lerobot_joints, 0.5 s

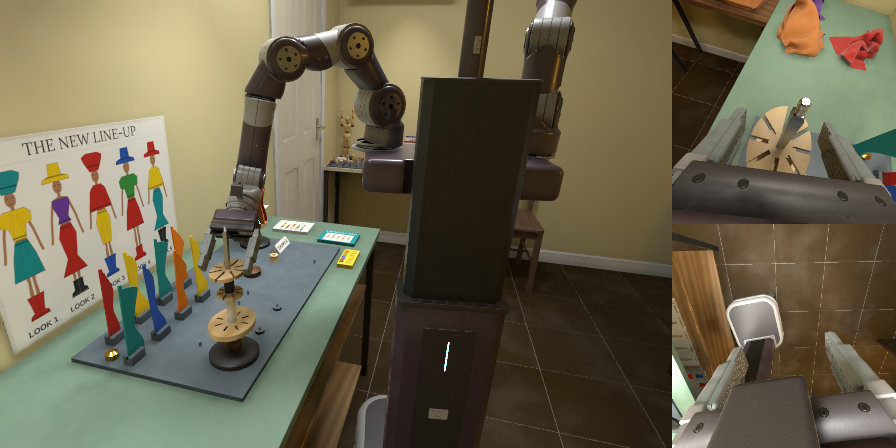R joints 21 8 25 128 0 19 -21, 303 -279 350, 0 0 -100, 0 -100 0, 94. L joints 120 35 54 80 67 -46 167, -280 487 244, -77 3 -63, 3 100 0, 85. Torso joints 884. Base. Camera -1003 197 621, 93 8 -35, 10 -99 2
{"right_j1.pos": 20.5, "right_j2.pos": 8.3, "right_j3.pos": 25.1, "right_j4.pos": 127.6, "right_j5.pos": 0.1, "right_j6.pos": 19.1, "right_j7.pos": -20.6, "right_grip.pos": 100, "left_j1.pos": 119.8, "left_j2.pos": 35.1, "left_j3.pos": 54.2, "left_j4.pos": 79.7, "left_j5.pos": 67.0, "left_j6.pos": -45.7, "left_j7.pos": 167.0, "left_grip.pos": 90, "t1.pos": 884.4, "forward.pos": 0.0, "left.pos": 0.0, "turn_left.pos": 0.0}

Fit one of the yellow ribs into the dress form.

{"right_j1.pos": 20.6, "right_j2.pos": 8.3, "right_j3.pos": 25.1, "right_j4.pos": 127.5, "right_j5.pos": 0.1, "right_j6.pos": 19.1, "right_j7.pos": -20.7, "right_grip.pos": 100, "left_j1.pos": 119.7, "left_j2.pos": 29.5, "left_j3.pos": 53.2, "left_j4.pos": 84.1, "left_j5.pos": 68.9, "left_j6.pos": -44.9, "left_j7.pos": 164.3, "left_grip.pos": 90, "t1.pos": 884.5, "forward.pos": 0.0, "left.pos": 0.1, "turn_left.pos": 0.0}
